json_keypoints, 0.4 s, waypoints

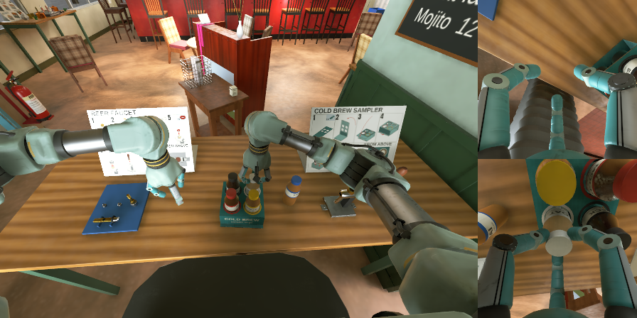R 507 -85 999, 0 2 -100, 63 78 2, 29, tips 0 -20 145, 20 12 146, -20 12 146. L 433 182 1042, 0 0 -100, 90 -44 0, 52, tips 0 34 146, 30 -17 146, -29 -17 146. Base. Camera 107 -4 1536, 68 -4 -73, -6 -100 0
{"right": {"points": [506.7, -87.4, 1118.9, 491.3, -103.6, 998.5, 522.0, -65.6, 999.4], "thumb": [0.0, -20.3, 145.4], "index": [20.4, 11.8, 145.9], "middle": [-20.2, 11.9, 145.8]}, "left": {"points": [432.8, 182.0, 1162.5, 465.7, 165.7, 1042.6, 400.8, 197.8, 1042.3], "thumb": [0.0, 34.2, 146.3], "index": [29.7, -17.3, 146.4], "middle": [-29.3, -17.5, 146.3]}, "base": [0.0, 0.0, 0.000]}

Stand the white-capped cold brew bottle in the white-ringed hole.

{"right": {"points": [506.9, -87.7, 1118.5, 488.9, -107.1, 998.0, 524.9, -62.6, 999.0], "thumb": [0.0, -25.5, 146.0], "index": [24.6, 13.9, 146.4], "middle": [-24.5, 14.2, 146.3]}, "left": {"points": [433.0, 182.4, 1162.3, 465.6, 166.4, 1042.4, 401.3, 198.1, 1042.1], "thumb": [0.0, 33.9, 146.2], "index": [29.5, -17.7, 146.4], "middle": [-28.8, -17.1, 146.3]}, "base": [0.0, 0.0, -0.001]}
